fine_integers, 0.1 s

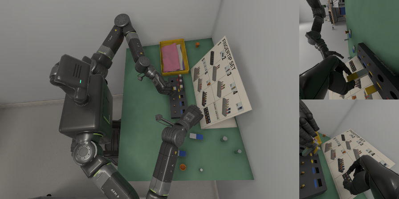R 535 -69 131, 32 30 -90, 66 61 44, 9, tips 15 30 124, 15 64 125, 6 44 74, -10 40 66, -21 39 59. L 462 90 121, 84 -6 -53, 7 100 1, 7, tips 16 -30 124, 16 -60 126, 7 -45 63, -10 -43 56, -22 -42 51. Base. Camera 394 -324 846, -9 46 -89, 99 -9 -14
53548,-6891,13105,11623,26514,6108,907,1527,2973,12381,1549,6402,12512,578,4358,7390,-981,4004,6596,-2118,3892,5949,46247,9039,12069,853,21324,-324,736,1576,-3015,12415,1561,-5992,12563,687,-4510,6307,-1047,-4276,5616,-2189,-4161,5060,0,0,0

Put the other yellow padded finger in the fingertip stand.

53538,-6897,13106,11619,26513,6109,943,1569,3029,12387,1522,6399,12510,568,4349,7390,-988,4036,6532,-2093,3886,5955,48085,8583,11520,808,20197,-348,0,1628,-4360,12008,1773,-4665,12127,684,-4513,6300,-1069,-4301,5611,-2118,-4078,5119,5,-6,-2
